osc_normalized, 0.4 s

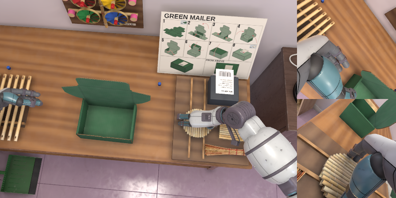R 692 -202 867, 17 -1 -99, 7 100 0, 119, tips 21 -16 151, 30 130 154, 6 130 154. L 719 424 1052, 10 -87 -48, -54 -45 71, 55, tips 21 -20 153, 30 -96 155, 6 -96 154. Base. Camera 372 -8 2100, 32 1 -95, 2 -100 0

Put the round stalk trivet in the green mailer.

[0.000, 0.000, 0.000, 0.000, 0.000, 0.000, -0.79, 0.000, 0.040, 0.005, 0.001, -0.042, 0.009, 0.000, -0.020, 0.001, 0.000, 0.000, 0.000, 0.000, 0.000, 0.000, 0.08, 0.000, 0.000, 0.000, 0.000, 0.000, 0.000, 0.000, 0.000, 0.000, 0.000, 0.000, 0.000]
